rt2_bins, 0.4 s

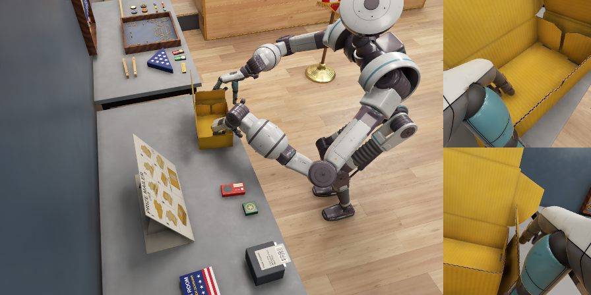R 748 -186 95, 38 27 -88, 92 -22 33, 80, tips 21 -14 152, 22 119 155, 8 54 93. L 763 36 33, -28 -20 -94, -90 40 18, 81, tips 21 13 152, 22 -121 155, 9 -55 93. Base. Camera 967 1317 1303, -9 -68 -72, -99 16 -2

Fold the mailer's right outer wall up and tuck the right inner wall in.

0 133 141 131 128 130 123 83 128 128 128 128 128 128 128 128 128 128 128 128 128 128 128 114 128 128 128 128 128 128 128 128 128 128 128 128
